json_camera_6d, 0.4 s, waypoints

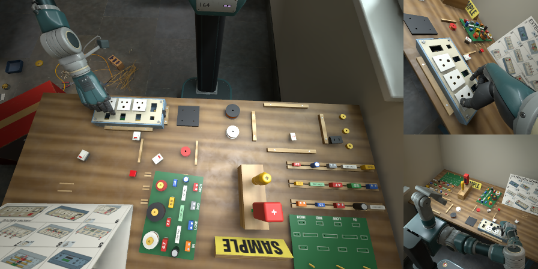R -335 -108 673, -1 33 94, 44 85 -29, 35, tips 17 12 125, 15 81 125, 7 44 74, -10 40 66, -21 39 60. Base. Camera 667, 1 -33 -95
{"arm": {"position": [-0.335, -0.108, 0.673], "rotation": [0.897, -0.414, 0.155, 0.441, 0.849, -0.291], "gripper": 0.035, "thumb": [0.017, 0.012, 0.125], "index": [0.015, 0.081, 0.125], "middle": [0.007, 0.044, 0.074], "ring": [-0.010, 0.040, 0.066], "little": [-0.021, 0.039, 0.060]}, "base": [0.000, 0.000, 0.000]}

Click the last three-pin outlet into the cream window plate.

{"arm": {"position": [-0.340, -0.115, 0.675], "rotation": [0.985, -0.162, 0.061, 0.173, 0.931, -0.322], "gripper": 0.035, "thumb": [0.016, 0.012, 0.124], "index": [0.015, 0.082, 0.125], "middle": [0.007, 0.044, 0.074], "ring": [-0.010, 0.040, 0.065], "little": [-0.021, 0.039, 0.060]}, "base": [0.000, 0.000, 0.000]}
